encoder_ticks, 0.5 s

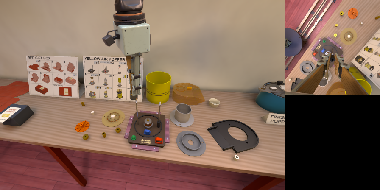R joints -37 30 102 0 48 -82, 619 450 240, 0 0 -100, 87 49 0, 14. Torso joints 52. Base. Camera 202 349 545, 77 13 -62, 14 -99 -3
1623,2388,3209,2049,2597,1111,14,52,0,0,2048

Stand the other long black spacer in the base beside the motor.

1623,2409,3226,2050,2558,1111,0,52,0,0,2048
